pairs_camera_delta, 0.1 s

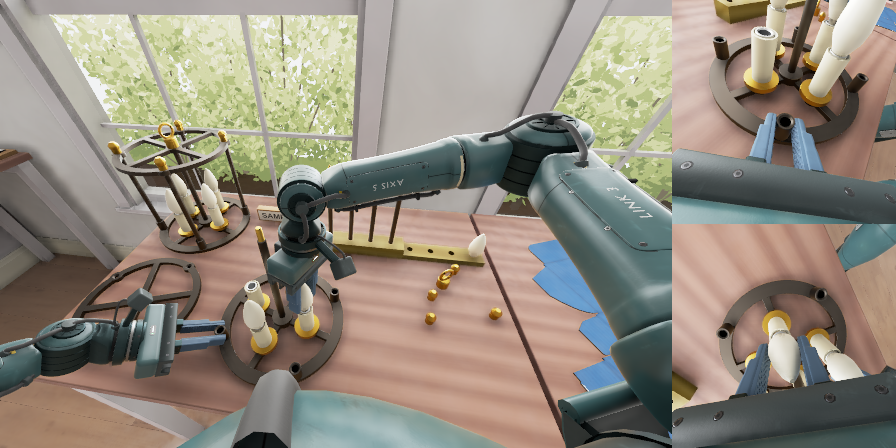R -60 132 445, -7 83 56, -51 45 -73, 34. L -233 214 487, 80 16 57, 38 61 -70, 20. Base. Camera 514, 0 -75 -66

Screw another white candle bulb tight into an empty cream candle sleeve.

R: position x=+0 y=+0 z=+0 rotation rx=-0.3 ry=+19.4 rz=+16.8 grip=-6 | L: position x=+0 y=+0 z=+0 rotation rx=+0.0 ry=-0.1 rz=-0.1 grip=-5 | base forward=+0 left=+0 turn_left=+0.0
